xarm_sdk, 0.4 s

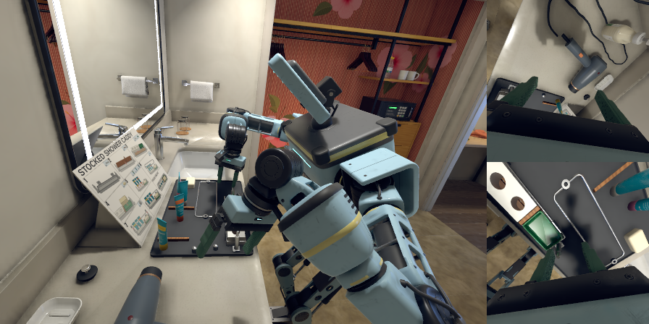R 418 -96 108, 10 0 -99, 89 -44 9, 52. L 461 356 208, 41 0 -91, 85 37 38, 110. Base. Camera 509 704 567, -17 -90 -41, -99 15 8
right.set_servo_cartesian([418.4, -96.1, 108.0, 174.7, -2.8, 63.8])
right.set_gripper_position(403)
left.set_servo_cartesian([461.0, 356.4, 207.5, 157.4, 8.9, 109.9])
left.set_gripper_position(850)
base.move(0.0, 0.0, 0.0)

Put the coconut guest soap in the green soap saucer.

right.set_servo_cartesian([482.7, -157.8, 114.1, 171.5, -11.1, 36.8])
right.set_gripper_position(681)
left.set_servo_cartesian([460.7, 356.7, 207.3, 157.4, 8.9, 109.9])
base.move(0.0, 0.2, 0.0)
